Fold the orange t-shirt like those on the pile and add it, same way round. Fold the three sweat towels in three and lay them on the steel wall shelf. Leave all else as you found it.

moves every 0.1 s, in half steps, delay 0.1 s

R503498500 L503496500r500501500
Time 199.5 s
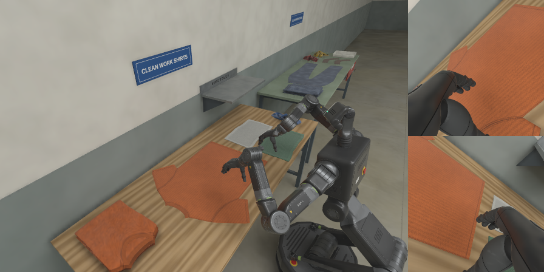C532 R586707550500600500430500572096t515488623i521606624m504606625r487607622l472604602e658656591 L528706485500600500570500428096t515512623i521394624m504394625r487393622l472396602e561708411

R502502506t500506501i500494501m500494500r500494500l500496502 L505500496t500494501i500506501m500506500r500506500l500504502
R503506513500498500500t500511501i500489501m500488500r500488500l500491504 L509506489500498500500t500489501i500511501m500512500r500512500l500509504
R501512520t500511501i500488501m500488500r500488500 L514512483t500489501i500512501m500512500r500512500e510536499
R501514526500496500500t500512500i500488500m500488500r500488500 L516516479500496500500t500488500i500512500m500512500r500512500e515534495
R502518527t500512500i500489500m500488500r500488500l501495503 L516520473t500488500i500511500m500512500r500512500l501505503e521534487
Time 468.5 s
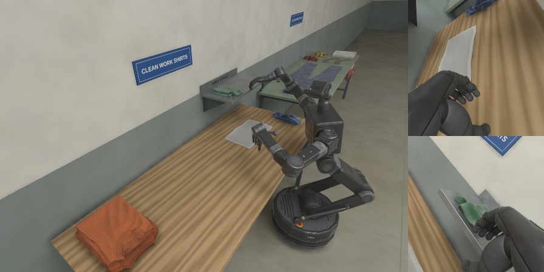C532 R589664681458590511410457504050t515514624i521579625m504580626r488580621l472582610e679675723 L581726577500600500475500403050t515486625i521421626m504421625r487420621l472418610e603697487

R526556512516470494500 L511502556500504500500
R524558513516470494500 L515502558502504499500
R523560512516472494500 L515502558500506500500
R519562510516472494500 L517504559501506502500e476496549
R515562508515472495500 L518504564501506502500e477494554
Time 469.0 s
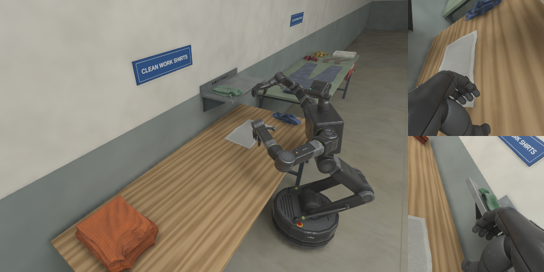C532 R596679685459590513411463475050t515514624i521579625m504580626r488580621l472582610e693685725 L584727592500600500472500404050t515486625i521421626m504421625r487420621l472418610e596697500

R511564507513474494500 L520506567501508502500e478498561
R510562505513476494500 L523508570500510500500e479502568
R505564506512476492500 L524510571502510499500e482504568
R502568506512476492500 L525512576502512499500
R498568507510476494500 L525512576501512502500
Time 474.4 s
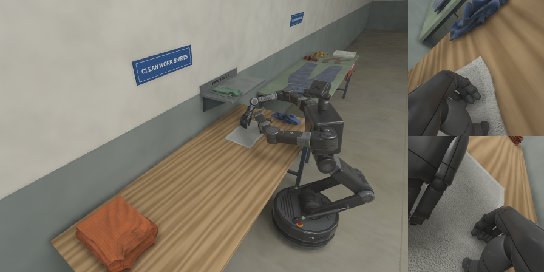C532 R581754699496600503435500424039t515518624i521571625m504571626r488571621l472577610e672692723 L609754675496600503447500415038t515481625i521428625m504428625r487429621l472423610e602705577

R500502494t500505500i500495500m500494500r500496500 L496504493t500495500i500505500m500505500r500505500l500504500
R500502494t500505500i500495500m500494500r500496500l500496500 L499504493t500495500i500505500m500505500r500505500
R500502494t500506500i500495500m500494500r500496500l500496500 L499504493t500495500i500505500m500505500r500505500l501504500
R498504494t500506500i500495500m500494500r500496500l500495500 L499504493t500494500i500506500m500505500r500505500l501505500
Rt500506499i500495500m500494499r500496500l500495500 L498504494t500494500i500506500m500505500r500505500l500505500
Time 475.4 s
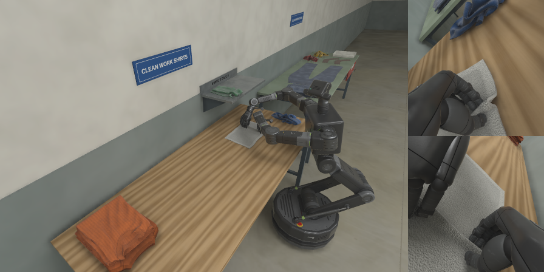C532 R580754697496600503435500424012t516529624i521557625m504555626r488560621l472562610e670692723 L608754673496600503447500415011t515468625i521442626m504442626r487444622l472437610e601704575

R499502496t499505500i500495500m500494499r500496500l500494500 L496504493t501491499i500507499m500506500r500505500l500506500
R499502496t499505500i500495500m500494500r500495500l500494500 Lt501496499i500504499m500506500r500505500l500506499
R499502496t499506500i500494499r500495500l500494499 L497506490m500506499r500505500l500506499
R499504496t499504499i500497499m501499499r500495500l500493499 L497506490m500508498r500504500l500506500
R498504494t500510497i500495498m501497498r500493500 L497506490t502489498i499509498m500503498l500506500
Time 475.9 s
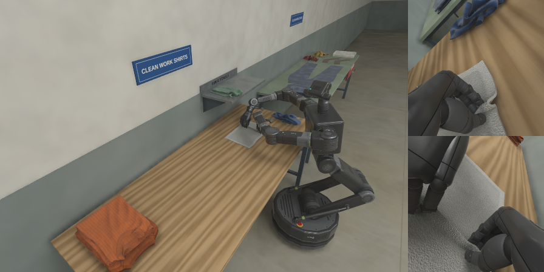C532 R579754696496600503435500424004t516530625i521551626m503549626r488553622l472553609e670692723 L607754672496600503447501415008t514468626i521443627m504447627r487451622l472446609e600704574

Rt500515496i500493498m501495498 Lt502484496i499510497m501503498
Rt500516496i500494498 Lt503483495i499512496m501503497
Lt503484495m501505497
Rm500496498
Rt500516496
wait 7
R502500496503500503500 L500500494501500504500
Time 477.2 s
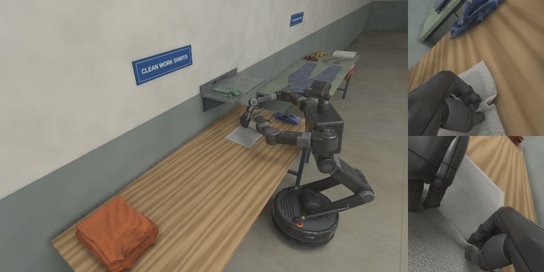C532 R579754695496600503435500424002t516532625i522549625m504548626r488547622l472549609e669692723 L607754671496600503447501415003t513464625i521445627m504447626r487451622l472451609e600704574

R502496496505500506500 L500494494502500506500
R502490496506500508500 L501490492504500507500
R502486496506500508500i499493497 L501484492506500508500
R500482494508500509500 L501480492508500509500
R499480493509500511500 L501480492508500509500m500506498
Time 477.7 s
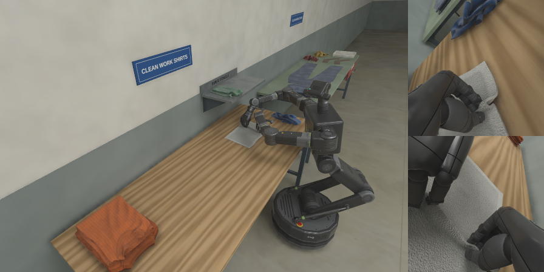C532 R578752695491599508435500424002t516532625i522550626m504549626r488547622l472549609e671692723 L606752671491599507447501415003t513464625i521445627m504447626r487452622l472451609e598703571

R499480493509500511500 L499480490508500509500
R499480490508500509500 L497478490508500509500
R498478488508500509500 L495478488508500509500
R495478488511500509500 L495478488508500509500
R494476487511500509500e503486500 L494476484509500508500
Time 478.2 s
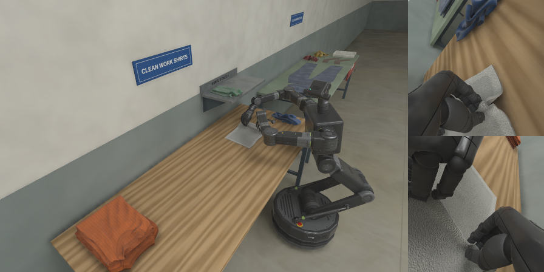C532 R578748694484598515435501424002t516533625i522551626m504549626r488547622l472549609e674691724 L605747669483598513446502416003t513464625i521446626m504447627r487452622l472451609e595700566

R493474482511500509500 L492474481511498509500
R490474479512498508500 L488472476512498508500
R488476476512498508500 L485472473511500507500e487486464
R484474475512500508500 L481474472511500507500
R481474472512500508500 L480476467511500504500
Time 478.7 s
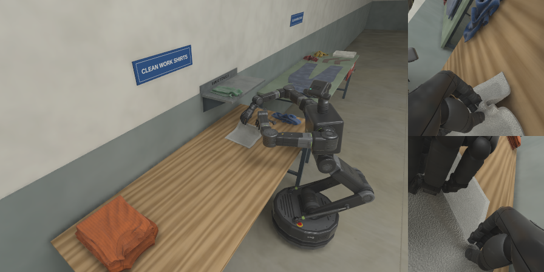C532 R574741689475593525435503424002t516533625i522550626m504549626r488547622l472549609e672688723 L601740664475594523447507416003t513464625i521446626m504447627r487452622l472451609e592697557

R480476467512500505500 L479478466511500501500
R479478466510500502500 L477480464510500499500
R474480464508498501500 L473484462510498499500
R470482462509498498500 L472486461509498498500
R468484456509500498500 L469486458510500497500
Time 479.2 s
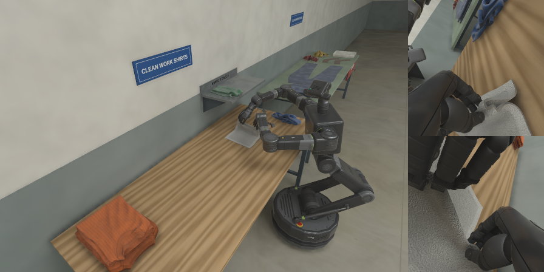C532 R568736682473590533436509424002t516533625i522550626m504549626r488547622l472549609e664685721 L594735656474591532447514416003t513464625i521446626m504447627r487452622l472451609e589698545

R467486455507500496500 L468488456509500495500
R467492455507500496500e443482470 L468494456509500495500
R467496455506500498500e448482470 L472500458509500495500
R468502456505500496500 L471506457506500495500e503520458
R468508456505500496500 L469510458506500495500e506520461
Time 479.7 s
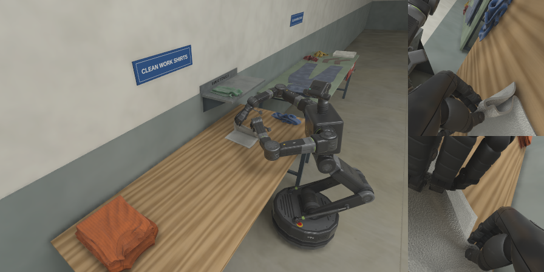C532 R559734671476589539436515425002t516533625i522550625m504549626r488547622l472549609e650680714 L586734646478590539448523418003t513464625i521446626m504446627r487452622l472451609e589704533

R468512456503500495500 L468510459506500495500
R469516458503500495500 L472514461505500493500
R473516462502500496500 L474516464503500495500
R476516465502500496500 L476516465503502495500
R478518471500502494500 L478518468503502495500
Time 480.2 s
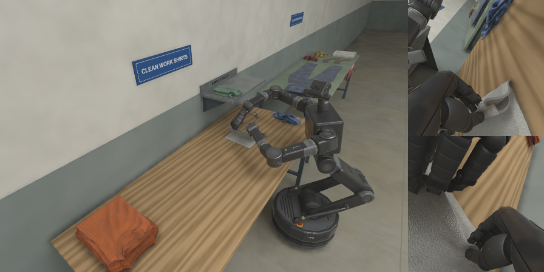C532 R550738661480589541437521425002t516533625i522550625m504549626r488547622l472549609e638680705 L578738636483589543449529419003t513464625i521446626m504446627r487452622l472451609e591710524

R479520473500502494500 L478520471503502495500
R481522474498502494500 L481522474502502493500
R483522477498500494500 L483522477502502493500
R487522482498500494500 L486522480500500494500
R489518483499502496500 L490520482499500496500
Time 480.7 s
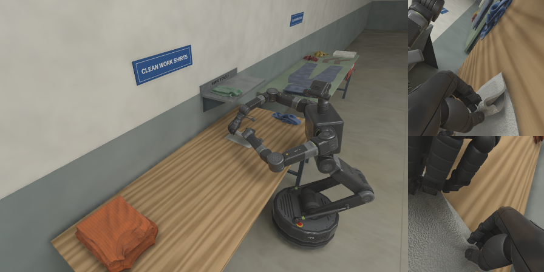C532 R546744655486590540437523426002t516533625i522550625m504549626r488547622l472549609e630683698 L573743630489589545449534421003t513464625i521446627m504446627r487452622l472451609e593716520

R493518485497502497500 L491518484498502494500
R492516488496502495500 L491518487
R495514491 L492516491497502497500
R496512493497500497500 L496512493497502497500
R499508496 L499506496
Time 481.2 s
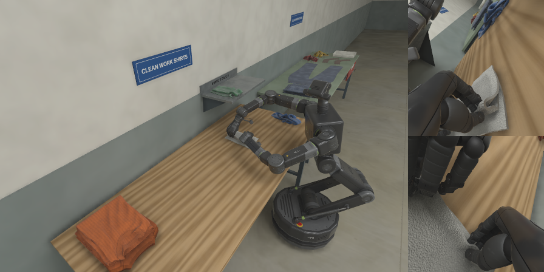C532 R543749652490592538437524426002t516533625i522550625m504549626r488547622l472549609e626686694 L570749627493590544450534421003t513464625i521446627m504446627r487452622l472451609e594719520

L500502497
hold
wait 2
R499496496t500512496i499495498m500498498r499504501l499503501 L499498496t503489497i499507498m501503497r500498500l500497501
R496496493t499499499i500510502m500512501r499515502l497514503 L496496493t503502499i500494500m500492499r500489501l498487502e497492497
R495496491t499484499i500526501m500525501r499530501l498526502 L497496490t502517500i500481500m500480499r498470502l499474501
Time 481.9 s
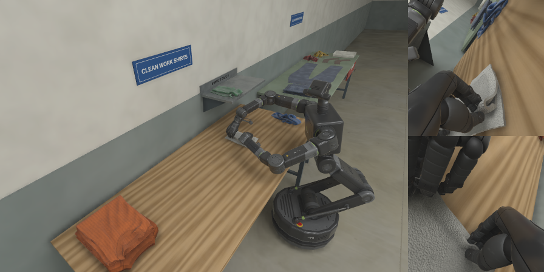C532 R542750651491592538437524426002t516533625i522551626m504549626r487549622l472550609e625687693 L570750626494590543450534421004t513464625i521445627m504445627r487451622l472450610e594720520

R495498491t499478500i500529500m500533501r500531500l501531499 L497496490t502522500i500477499m500477500r499472500l501472499
R497496490t500480500i499522499m501523499r501521499l503522498 L497498490t501520500i500481499m500484499r501480499l502480498
R497496490i499512499m500511498r501510498 L495498491m500491499r502492498l501490499
R495496491i499504499l501505499 L495498491t500503500l501496500
R495498491t500499500m500501499e491496487 L496496493
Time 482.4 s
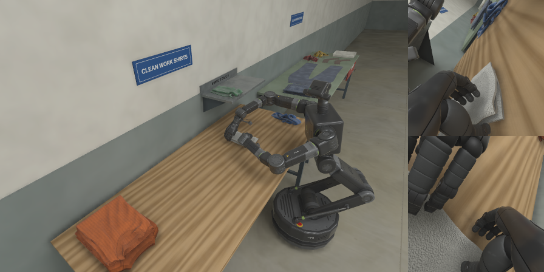C532 R541750649491592538437524426055t515512625i521582626m504582626r487582622l472583610e623687691 L568750624494590543450535421049t515486624i521421626m504422626r487421622l472419609e594719519

R493492485r500501500l500501500 L496494493
R490486479 L498494494
R492484478 L498492491
R494482481 L497490490
R500478484500502500500 L495488488
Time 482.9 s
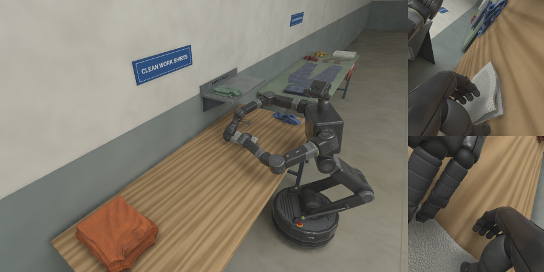C532 R538748645491592538437524426056t515511625i521582625m504583625r487583621l472585609e621685687 L567749622494590543450535421050t515486625i521421626m504420626r488420622l473418610e594718518

R504476486 L497486487
R510472487498504504500 L494484484
R517468486498510507500 L494484481
R521464485497514508500 L493482477497498500500
R524466482495518510500 L494476474496498501500
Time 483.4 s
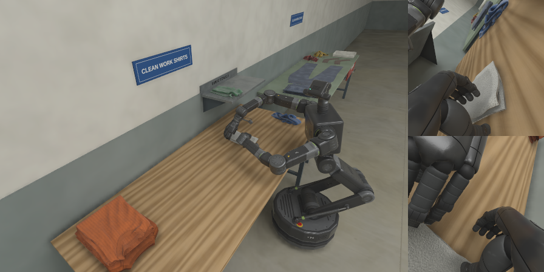C532 R540741641490592537433521429056t515511625i521582625m504583625r487583621l472585609e621682687 L565746618494590543450534421050t515486625i521421626m504420626r488420622l473418610e594717515

R525472484495520510500e511474509 L490470467493494501500
R525482484494520508500 L490466461487492500500
R524488488491520508500 L492466454484490500500
R523494491488520508500 L493464451484490500500e500458469
R525496495484520509500 L492470454484490500500
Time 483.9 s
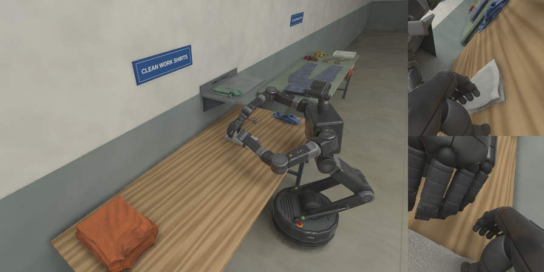C532 R546736637489594533420511441056t515511625i521582625m504583625r487583621l472585609e624677690 L562739608491594534455526415050t515486625i521421626m504420626r488420622l473418610e594710509

R527498498481522508500 L495472457487492500500
R530498501479524510500 L497478460489494499500
R531498502478526508500 L497480460490494498500
R531496505477528509500 L499482462490494498500
R532498507477528509500e526510530 L499484462490494498500
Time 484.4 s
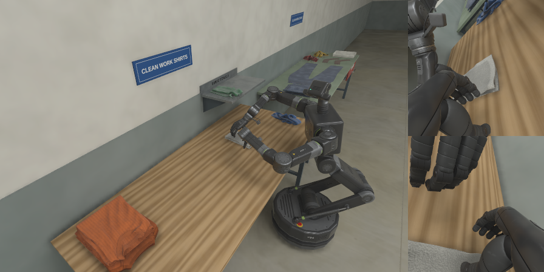C532 R552736636487597521410497456056t515511625i521582625m504583625r487583621l472585609e630679697 L560733597490597524460518410050t515486625i521421626m504420626r488420622l473418610e595703502

R533500508478528508500 L499484462492494497500
R532498507480528507500 L499484462492494497500
R529498507481528506500 L499484464492496497500
R529498507483530504500 L500486463490496498500e505480488
R528498505486530502500 L501486465492494497500e507480484
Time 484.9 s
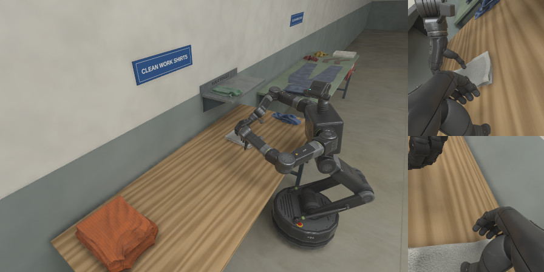C532 R560736637482598505403483485056t515511625i521582625m504583625r487583621l472585609e636682704 L559729586492599515466511407050t515486625i521421626m504420626r488420622l473418610e597699497

R525498505489528499500 L503486466492494497500
R523500502492528497500 L501490467492496497500
R520498499493528495500 L501488470493496498500
R520502499496526495500 L504490471495496497500
R520504499496528495500 L505492472495498497500
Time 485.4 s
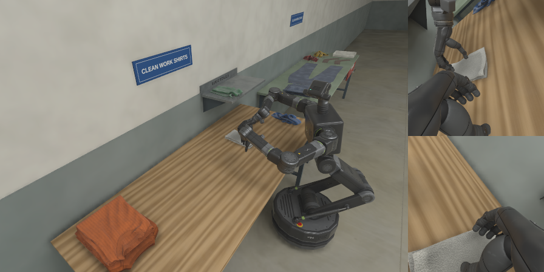C532 R566736637484599500402484512056t515511625i521582625m504583625r487583621l472585609e636684705 L559727577494599508470505405050t515486625i521421626m504420626r488420622l473418610e599696493

R518504500495528494500 L506492476495498497500
R518506500495528494500e484498485 L505492478495498497500
R518508500498528494500e483494483 L506494479495498497500
R517508499498528494500 L507494481495498497500
R516510500498530494500 L509496482497498497500
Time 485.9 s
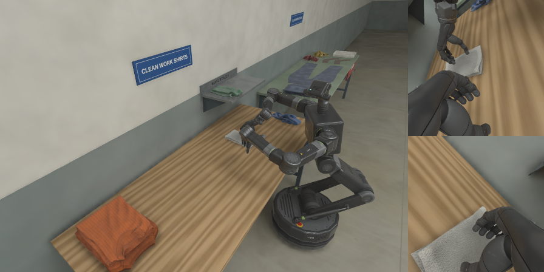C532 R570739637489599500408490537056t515511625i521582625m504583625r487583621l472585609e632684701 L560725571497600503472502404050t515486625i521421626m504420626r488420622l473418610e600694490

R516512500498530491500 L507496484497498497500
R516512500498530491500 L507498486
R513512500498530491500 L507496489497500497500
R513512500499530490500 L508498491
R510512499501528489500 L506496492499500498500
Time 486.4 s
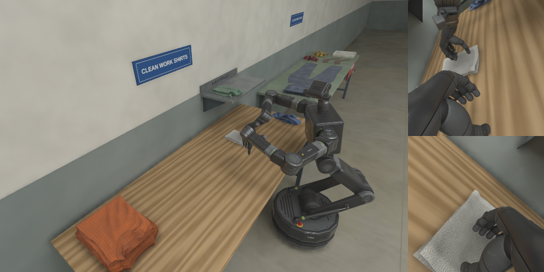C532 R574742637496600500420497561056t515511625i521582625m504583625r487583621l472585609e627686696 L562725567499600501473501404050t515486625i521421626m504420626r488420622l473418610e602694488

R507506499500518494500
hold
R504498502
hold
hold
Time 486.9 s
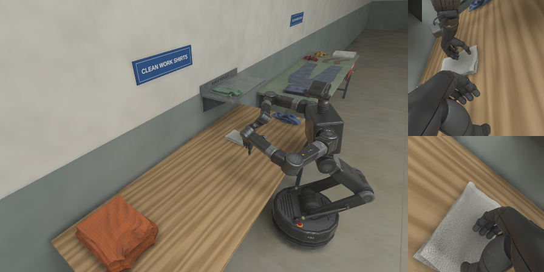C532 R575744637500600500427500569056t515511625i521582625m504583625r487583621l472585609e624687692 L562725566500600501473500404050t515486625i521421626m504420626r488420622l473418610e602694487

hold
hold
R503500503 L503498503
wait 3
R500502503t500497500i500503500m500503500r500503500l500503500 L503498500
R498508504t500494500i500506500m500506500r500506500l501504500e500498500
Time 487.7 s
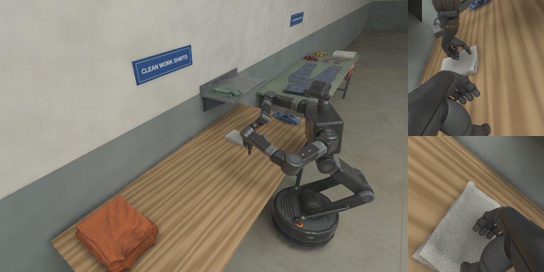C532 R575744637500600500427500569056t515511625i521582625m504583625r487583621l472585609e625687693 L562725566500600501473500404050t515486625i521421626m504420626r488420622l473418610e602694488

R498516507i500506500l501503500
R498518507l501501500
R500522506l500502499
R500522506
R501522504
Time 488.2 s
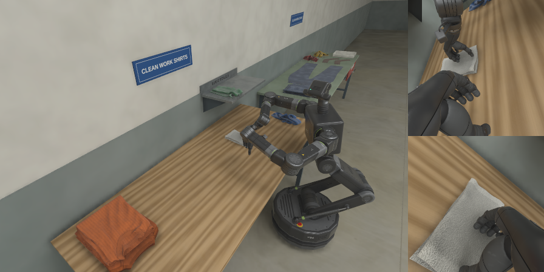C532 R574749639500600500427500569068t515505625i521588625m504588625r487589621l473588609e625689693 L562725566500600501473500404050t515486625i521421626m504420626r488420622l473418610e602694488

R501520502
R503518500
R503514500
hold
hold
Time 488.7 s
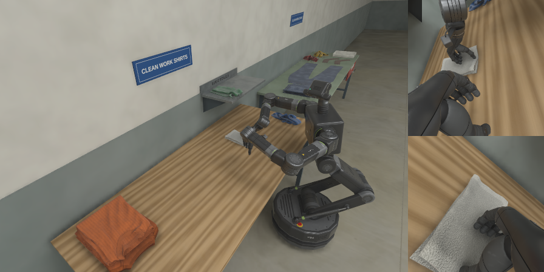C532 R574753639499600500427499569068t515505625i521588625m504588625r487589621l473587610e625691693 L563725566499600501473500404050t515486625i521421626m504420626r488420622l473418610e602694488

hold
R501506502t500501499i500497500m500498500r500498500l499501499
R500506503t500504500i500495500m500495500r500495500l499499500
R500506503t500505500i500494500r500495500l499499499
R500506503t501507500m500495500r500495500l499501499
R500506503i500494500m500495500r500495500l499503498
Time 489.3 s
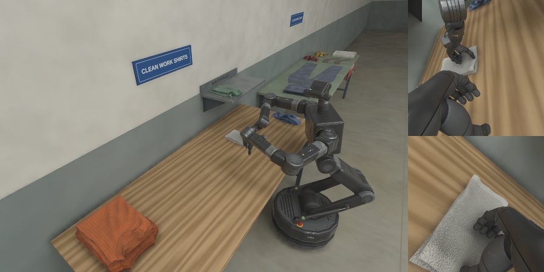C532 R574753639499600500427499569064t514506624i521585625m504585625r487585621l473583611e625691693 L562725566500600501473500404050t515486625i521421626m504420626r488420622l473418610e602694488

Rt501506500r500495500l499503498
R501506502t500506500i500495500m500496500r500495500l499508498
R501506502i500495500m500496500r500495500
R500506503t500506500m500496501r500495500
Rt500506500i500495500m500496501r500495500
